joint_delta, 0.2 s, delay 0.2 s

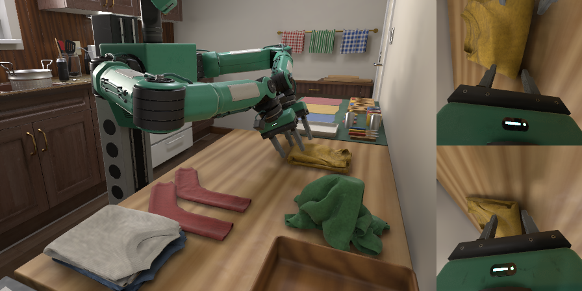R joints 87 35 -92 114 -119 71 -9, 601 -63 44, 46 21 -86, -88 1 -47, 54. L joints 98 34 -105 113 64 -62 -5, 602 63 41, 46 -21 -87, -89 -1 -46, 57. Torso joints 500. Base. Camera 775 -951 352, -41 86 -32, 90 43 -1

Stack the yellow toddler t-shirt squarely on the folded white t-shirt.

R489500495494489491499495 L488499495494488506500493 B500500500
